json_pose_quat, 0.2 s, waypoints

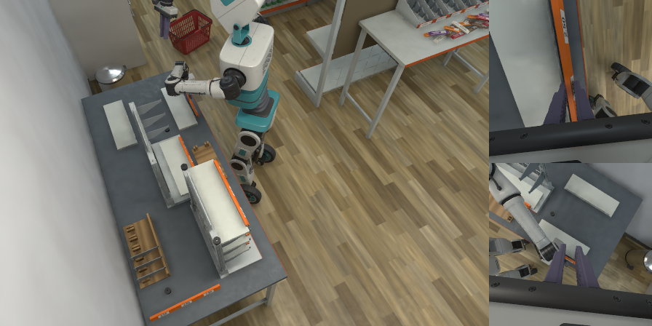R 522 -24 497, 13 32 -94, 92 -40 -1, 20. L 443 -17 54, -4 -2 -100, -73 -68 4, 16. Base. Camera -406 1355 1709, 18 -51 -84, -95 -32 -1
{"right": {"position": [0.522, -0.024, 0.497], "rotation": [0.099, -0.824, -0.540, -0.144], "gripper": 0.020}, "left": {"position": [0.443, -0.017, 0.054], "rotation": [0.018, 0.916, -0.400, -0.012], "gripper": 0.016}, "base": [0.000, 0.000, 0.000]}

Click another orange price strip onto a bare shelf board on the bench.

{"right": {"rotation": [0.096, -0.823, -0.542, -0.138]}, "left": {"position": [0.450, -0.009, 0.051], "gripper": 0.000}}
